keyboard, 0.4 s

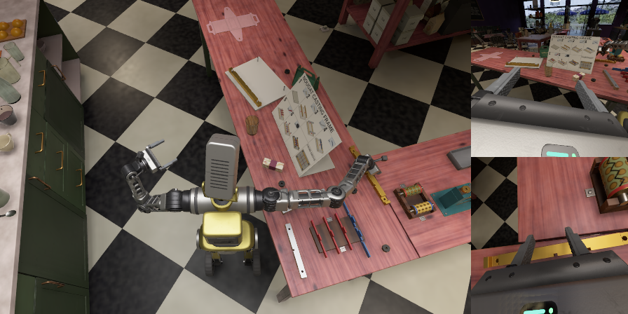R 737 1530 781, 62 75 22, 33 0 -94, 60. L -376 1266 755, 79 11 60, 57 23 -79, 110. Base. Camera 2547, -3 87 49, 100 3 0

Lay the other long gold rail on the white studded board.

R> d2 f5
